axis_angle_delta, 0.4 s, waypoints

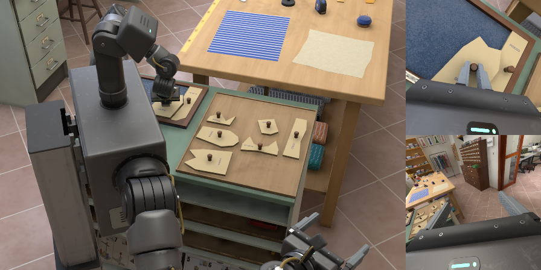R 424 -439 1248, 88 46 -14, 47 -88 1, 110. L 315 649 844, 16 60 -79, 97 -25 0, 17. Base. Camera -38 -1000 2087, 22 73 -65, 96 -30 0

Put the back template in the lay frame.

right position: 0.0 0.0 0.0
left position: 0.1 -0.2 -0.8; rotation: 0.02 -0.98 0.21 0.1; gripper: 0.0
base: 0.0 0.0 0.0
